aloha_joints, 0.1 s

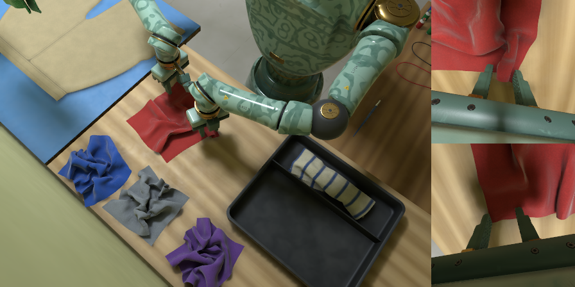R joints 94 46 -92 115 111 -100 11, 467 -184 25, 0 2 -100, 100 -1 0, 41. L joints 97 11 -95 85 115 -101 -9, 516 4 25, 0 1 -100, -91 42 1, 34. Torso joints 214. Base. Camera 856 304 933, -32 -26 -91, -65 76 1
[1.698, 0.183, -1.665, 1.487, 2.007, -1.760, -0.150, 0.31, 1.635, 0.801, -1.611, 2.000, 1.937, -1.752, 0.186, 0.37, 0.214, 0.000, 0.000, 0.000]

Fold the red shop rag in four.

[1.686, 0.184, -1.667, 1.486, 1.992, -1.751, -0.154, 0.31, 1.635, 0.801, -1.611, 2.000, 1.937, -1.752, 0.187, 0.37, 0.214, 0.000, 0.000, 0.000]
